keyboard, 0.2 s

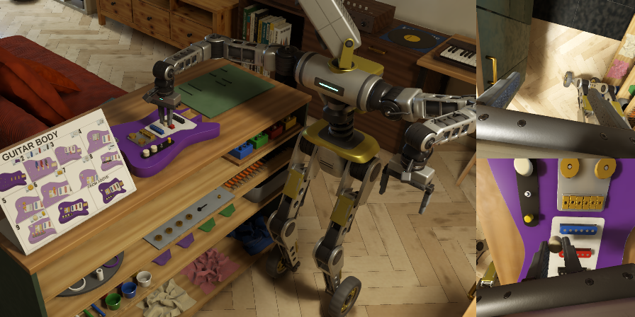R -225 1083 1710, 0 100 1, -90 0 45, 22. L 499 954 1143, 0 100 0, -76 0 65, 110. Base. Camera 1189, 3 59 81, 100 -4 0

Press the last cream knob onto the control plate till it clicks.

R> a6 f8 s41 x22
